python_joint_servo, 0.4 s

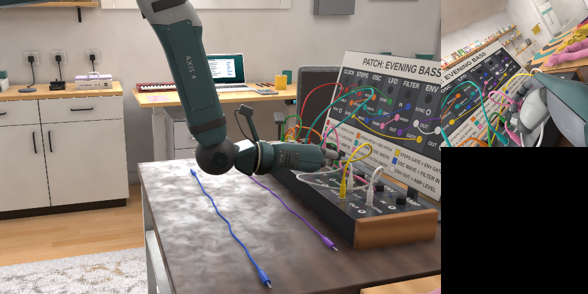R joints 28 69 95 -66 84, 689 -297 929, 97 16 -18, 16 -99 0, 0, tips 17 37 105, 19 56 107, 7 45 62. Torso joints 705. Camera -10 -821 1188, 61 75 -28, 78 -63 -1
arm.servo_j([0.492, 1.202, 1.664, -1.155, 1.462])
arm.gripper.move(0.000)
arm.move_thumb(0.017, 0.037, 0.105)
arm.move_index(0.019, 0.056, 0.107)
arm.move_middle(0.007, 0.045, 0.062)
torso.move(0.705)

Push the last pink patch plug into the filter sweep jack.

arm.servo_j([0.486, 1.287, 1.543, -1.120, 1.463])
arm.gripper.move(0.001)
arm.move_thumb(0.019, 0.047, 0.100)
arm.move_index(0.021, 0.046, 0.101)
